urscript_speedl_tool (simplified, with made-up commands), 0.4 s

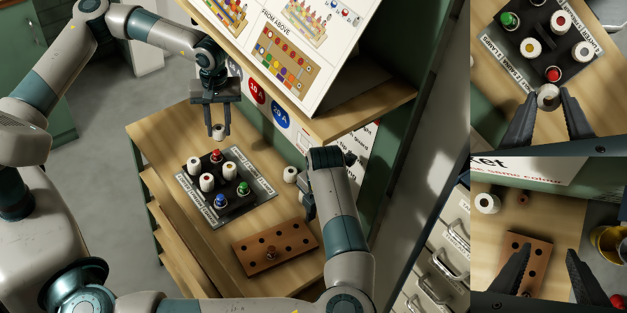R 196 1110 703, 7 100 5, 55 0 -84, 56. L -52 1073 985, 4 100 -5, -100 3 -4, 36. Base. Camera 1202, -1 77 64, 100 1 0

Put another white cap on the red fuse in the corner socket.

right: speedl(in_tool([0.000, 0.000, 0.000, 0.00, 0.00, 0.00]), a=5)
right: rq_move(143)
left: speedl(in_tool([0.038, 0.026, 0.014, -0.01, 0.00, -0.64]), a=5)
left: rq_move(202)
set_base([0.000, 0.000, 0.000])
